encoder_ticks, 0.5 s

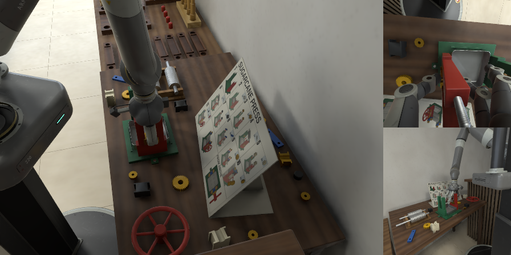R joints -29 38 18 135 -40 11 -43, 297 284 102, -5 8 -100, -50 86 10, 21, tips 0 -26 176, 30 94 176, 0 19 176, -30 94 177. Torso joints 883. Base. Camera 599 -328 845, -18 66 -73, 97 26 0
1719,2476,2254,3582,1598,2173,1560,21,0,-26,176,30,94,176,0,19,176,-30,94,177,883,0,0,2048

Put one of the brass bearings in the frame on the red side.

1705,2482,2243,3578,1597,2170,1567,26,0,-29,176,30,94,177,0,22,176,-30,94,177,883,0,0,2048
